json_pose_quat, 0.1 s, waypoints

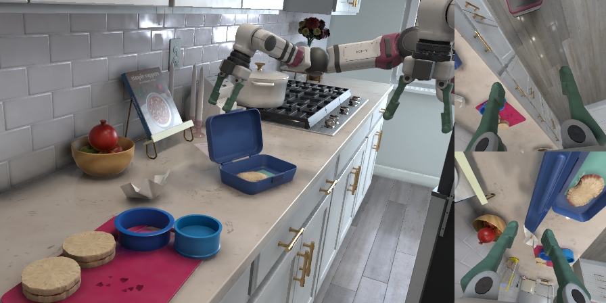R 458 -616 223, 33 -16 -93, 9 99 -14, 45. L 537 -42 316, 0 0 -100, 0 100 0, 100. Camera 1454 199 518, -75 -58 -33, -63 77 8
{"right": {"position": [0.458, -0.616, 0.223], "rotation": [0.169, 0.032, 0.982, -0.078], "gripper": 0.045}, "left": {"position": [0.537, -0.042, 0.316], "rotation": [0.000, 0.001, -1.000, 0.000], "gripper": 0.100}}

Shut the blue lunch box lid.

{"right": {"rotation": [0.167, 0.034, 0.982, -0.080]}, "left": {"position": [0.537, -0.041, 0.315]}}
